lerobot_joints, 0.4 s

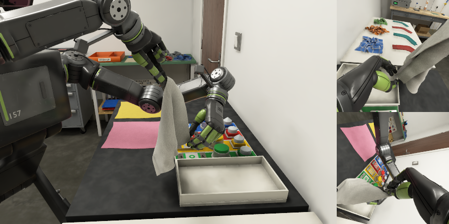R joints 111 9 -83 75 -57 59 113, 478 148 339, 46 30 -84, -54 84 0, 0, tips 14 39 126, 25 49 125, 7 52 127, -10 41 60, -21 41 54. L joints 60 26 -19 61 83 -103 -5, 546 192 150, -51 -44 -74, -75 66 12, 17, tips 15 -31 124, 24 -63 125, 7 -62 125, -10 -41 65, -21 -39 59. Torso joints 395. Base. Camera 804 -361 494, -48 79 -38, 86 51 -2
{"right_j1.pos": 111.5, "right_j2.pos": 9.1, "right_j3.pos": -83.3, "right_j4.pos": 74.7, "right_j5.pos": -56.7, "right_j6.pos": 58.7, "right_j7.pos": 112.9, "right_grip.pos": 0, "right_thumb_x.pos": 14.1, "right_thumb_y.pos": 38.5, "right_thumb_z.pos": 125.8, "right_index_x.pos": 24.5, "right_index_y.pos": 49.4, "right_index_z.pos": 125.3, "right_middle_x.pos": 7.2, "right_middle_y.pos": 52.3, "right_middle_z.pos": 126.8, "right_ring_x.pos": -10.2, "right_ring_y.pos": 41.3, "right_ring_z.pos": 59.7, "right_little_x.pos": -21.2, "right_little_y.pos": 40.6, "right_little_z.pos": 54.2, "left_j1.pos": 60.1, "left_j2.pos": 26.3, "left_j3.pos": -18.9, "left_j4.pos": 60.6, "left_j5.pos": 82.9, "left_j6.pos": -102.7, "left_j7.pos": -4.9, "left_grip.pos": 17, "left_thumb_x.pos": 15.0, "left_thumb_y.pos": -31.0, "left_thumb_z.pos": 124.2, "left_index_x.pos": 24.0, "left_index_y.pos": -62.7, "left_index_z.pos": 125.2, "left_middle_x.pos": 6.5, "left_middle_y.pos": -62.5, "left_middle_z.pos": 125.3, "left_ring_x.pos": -9.7, "left_ring_y.pos": -40.8, "left_ring_z.pos": 65.4, "left_little_x.pos": -21.5, "left_little_y.pos": -39.0, "left_little_z.pos": 59.4, "t1.pos": 395.4, "forward.pos": 0.0, "left.pos": 0.0, "turn_left.pos": 0.0}

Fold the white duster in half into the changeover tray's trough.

{"right_j1.pos": 111.5, "right_j2.pos": 9.0, "right_j3.pos": -83.3, "right_j4.pos": 74.7, "right_j5.pos": -56.7, "right_j6.pos": 58.7, "right_j7.pos": 113.0, "right_grip.pos": 0, "right_thumb_x.pos": 14.9, "right_thumb_y.pos": 48.8, "right_thumb_z.pos": 122.7, "right_index_x.pos": 22.6, "right_index_y.pos": 44.3, "right_index_z.pos": 123.3, "right_middle_x.pos": 6.5, "right_middle_y.pos": 47.2, "right_middle_z.pos": 124.4, "right_ring_x.pos": -10.4, "right_ring_y.pos": 41.6, "right_ring_z.pos": 59.1, "right_little_x.pos": -20.8, "right_little_y.pos": 40.7, "right_little_z.pos": 54.3, "left_j1.pos": 59.9, "left_j2.pos": 26.4, "left_j3.pos": -18.8, "left_j4.pos": 60.7, "left_j5.pos": 82.9, "left_j6.pos": -102.7, "left_j7.pos": -4.9, "left_grip.pos": 3, "left_thumb_x.pos": 15.1, "left_thumb_y.pos": -38.0, "left_thumb_z.pos": 124.2, "left_index_x.pos": 24.0, "left_index_y.pos": -55.6, "left_index_z.pos": 125.2, "left_middle_x.pos": 6.5, "left_middle_y.pos": -53.6, "left_middle_z.pos": 125.3, "left_ring_x.pos": -9.7, "left_ring_y.pos": -40.8, "left_ring_z.pos": 65.6, "left_little_x.pos": -21.2, "left_little_y.pos": -39.0, "left_little_z.pos": 59.4, "t1.pos": 395.4, "forward.pos": -0.2, "left.pos": -0.2, "turn_left.pos": 0.0}
